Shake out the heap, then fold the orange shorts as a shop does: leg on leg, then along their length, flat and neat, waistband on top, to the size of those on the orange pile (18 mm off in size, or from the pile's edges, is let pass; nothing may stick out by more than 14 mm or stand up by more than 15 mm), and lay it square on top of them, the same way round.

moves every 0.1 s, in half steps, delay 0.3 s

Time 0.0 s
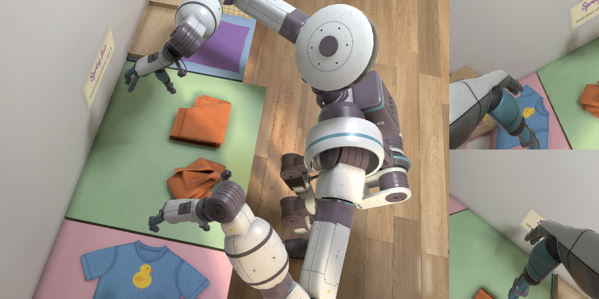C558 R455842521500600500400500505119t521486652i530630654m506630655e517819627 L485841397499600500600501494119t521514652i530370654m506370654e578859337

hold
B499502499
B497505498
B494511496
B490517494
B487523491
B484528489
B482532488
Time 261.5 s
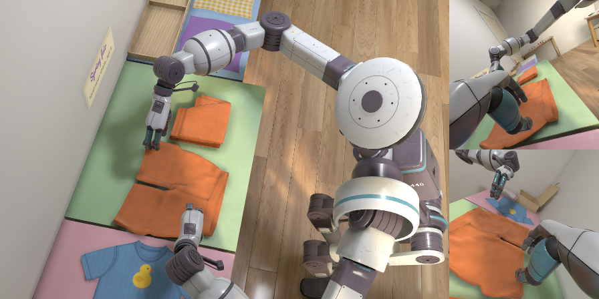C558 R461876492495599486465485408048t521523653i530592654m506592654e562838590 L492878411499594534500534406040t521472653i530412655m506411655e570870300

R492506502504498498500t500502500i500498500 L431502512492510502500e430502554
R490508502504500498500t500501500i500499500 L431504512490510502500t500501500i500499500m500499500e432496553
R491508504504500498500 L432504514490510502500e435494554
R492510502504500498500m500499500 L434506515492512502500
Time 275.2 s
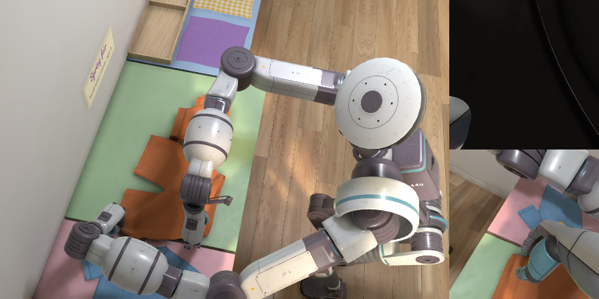C558 R500893415513591538471541413040t521527654i530589655m506588655e526820527 L430900418504599512471512405000t518448651i526431654m506432653e519867354

R500516500
R500512500
R500506500
hold
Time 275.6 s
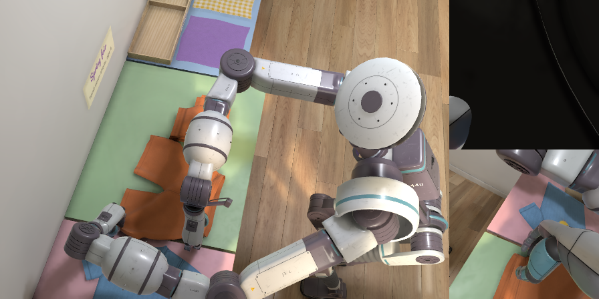C558 R500896415513591538471541413040t521527654i530589655m506588655e525823527 L430900418504599512471512405000t518448651i526431654m506432653e519867354

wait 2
R497502499
R496504500t500502500i500498500m500499500
R496504502
R497504503t500503500i500498500m500498500
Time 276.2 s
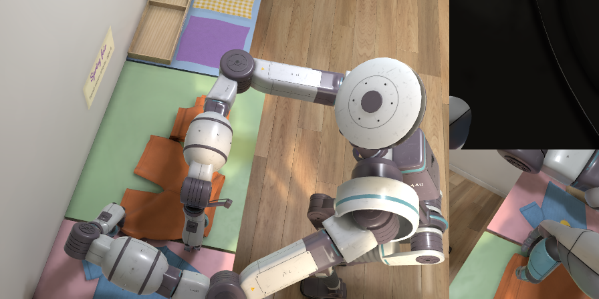C558 R500898415513591538471541413040t521527654i530589655m506588655e525824527 L430900418504599512471512405000t518448651i526431654m506432653e519867355

R498502505m500499500
R500502504t500507498i500495499m500497499e500494500
R500502504t500503500i500497500m500497500
Rt500505499i500497500m500499500
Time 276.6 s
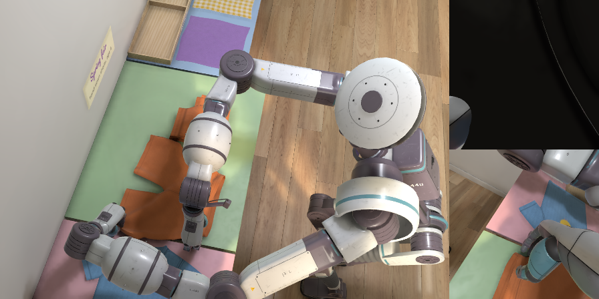C558 R499899415513591538471541413037t521529654i530587655m506587655e525824527 L430900418504599512471512405000t518448651i526431654m506432653e519867354

R500502504t501512497i500493498m500496499
R500502504t500501500i500498500m500498500
R500504504t500500501i500497500m500496500
R500504504t499498502i500499501m500497501
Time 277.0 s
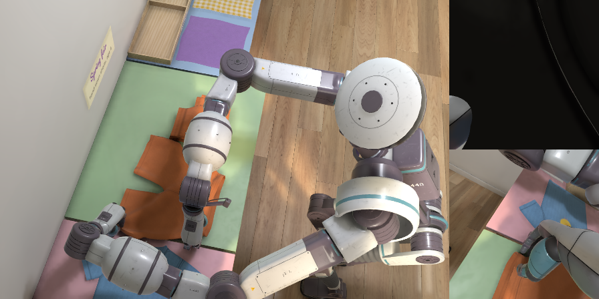C558 R499899416513591538471540413028t522535653i530583654m506584654e526824528 L430900418504599512471512405000t518448651i526431654m506432653e519867355

R500502504t500502501i500497501m500496501
R500502504t500504500i500496500m500495500
R500502504i500498499m500498499
R500502504t501515496i500491497m500495498
